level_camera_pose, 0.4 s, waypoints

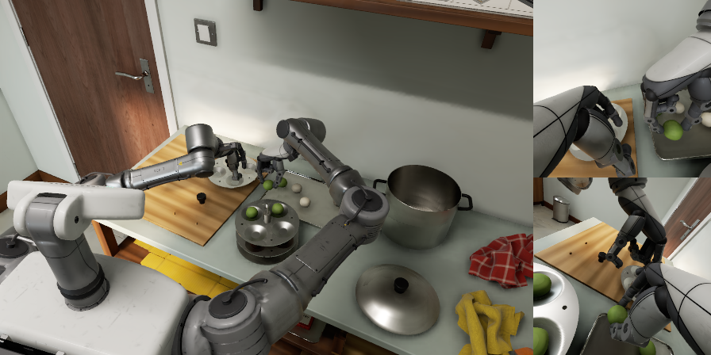R 1 848 990, -7 99 -12, -87 0 50, 16, tips 15 28 134, 16 72 135, 7 48 74, -11 45 66. L -83 827 1015, 33 94 -7, -20 -1 -98, 18, tips 16 -27 122, 18 -75 124, 7 -47 80, -11 -43 71. Base. Camera 1768, 0 64 77, 100 1 0
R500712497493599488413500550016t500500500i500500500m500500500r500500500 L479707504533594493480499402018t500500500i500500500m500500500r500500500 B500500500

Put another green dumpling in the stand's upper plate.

R497695479494599486408500539001t500503499i500497499 L472717525533594501504500400019t500499500m500500501
